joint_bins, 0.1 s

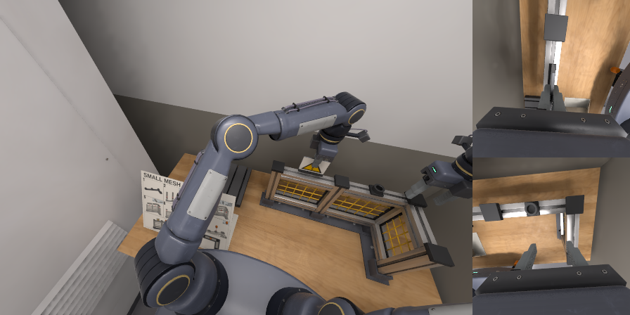R joints 17 13 0 81 -19 80 -15, 434 -417 401, 0 0 -100, 1 -100 0, 60. L joints -30 61 28 48 -37 91 -37, 507 -131 363, 0 0 -100, -100 0 0, 4. Torso joints 576. Base. Camera 48 22 838, 63 20 -75, 31 -95 0

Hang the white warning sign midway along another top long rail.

128 128 128 128 128 128 128 139 129 128 128 130 128 126 129 0 128 128 128 128
